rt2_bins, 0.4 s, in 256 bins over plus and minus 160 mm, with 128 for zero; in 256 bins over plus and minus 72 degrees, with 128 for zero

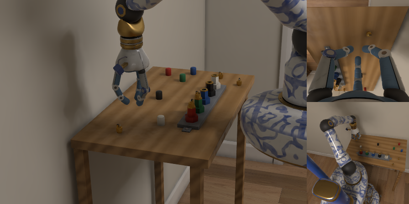R 511 116 97, 0 -1 -100, 87 -50 0, 26, tips 0 -21 146, 18 10 146, -18 11 147. Base. Camera -12 1306 625, 34 -86 -38, -93 -35 -3

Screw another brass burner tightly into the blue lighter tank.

0 156 146 98 128 128 203 208 128 128 128 128 128 128 128 128 128 128 128 128
